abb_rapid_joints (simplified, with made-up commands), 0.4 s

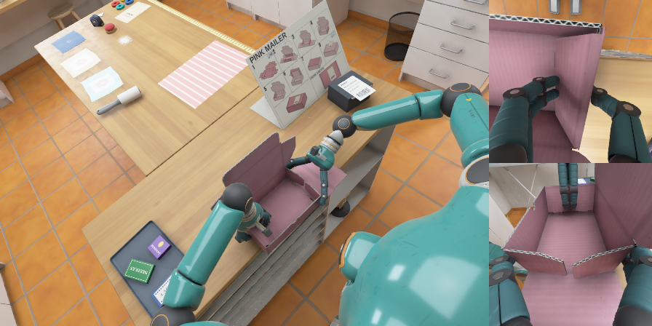R joints 54 69 -56 106 138 -41 9, 426 -94 881, 0 90 -43, 100 0 0, 126, tips 0 -87 137, 12 85 140, -12 82 141. L joints 77 48 -57 111 78 -96 -14, 427 104 875, -1 -4 -100, 0 100 -4, 36, tips 0 29 145, 12 -24 145, -12 -25 146. Torso joints 452. Base. Camera 126 224 1697, 51 -26 -82, -66 -73 -18
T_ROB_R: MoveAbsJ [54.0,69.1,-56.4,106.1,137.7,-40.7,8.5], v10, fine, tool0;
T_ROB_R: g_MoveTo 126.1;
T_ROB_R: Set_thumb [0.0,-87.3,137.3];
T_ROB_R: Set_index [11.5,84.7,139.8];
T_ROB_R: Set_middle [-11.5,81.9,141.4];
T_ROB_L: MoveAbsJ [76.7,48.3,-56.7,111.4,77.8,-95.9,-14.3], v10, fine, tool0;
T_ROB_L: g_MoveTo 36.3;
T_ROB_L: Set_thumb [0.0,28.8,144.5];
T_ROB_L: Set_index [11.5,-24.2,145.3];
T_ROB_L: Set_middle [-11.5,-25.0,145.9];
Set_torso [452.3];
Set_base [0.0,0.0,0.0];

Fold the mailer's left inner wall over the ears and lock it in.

T_ROB_R: MoveAbsJ [54.2,69.1,-56.4,106.1,137.7,-40.8,8.6], v10, fine, tool0;
T_ROB_R: Set_thumb [0.0,-78.7,141.1];
T_ROB_R: Set_index [11.5,77.6,142.8];
T_ROB_R: Set_middle [-11.5,75.5,144.3];
T_ROB_L: MoveAbsJ [79.3,44.8,-60.7,109.3,75.7,-100.4,-12.0], v40, fine, tool0;
T_ROB_L: g_MoveTo 15.0;
T_ROB_L: Set_thumb [0.0,19.4,143.3];
T_ROB_L: Set_index [11.5,-18.4,145.3];
T_ROB_L: Set_middle [-11.5,-18.3,145.8];
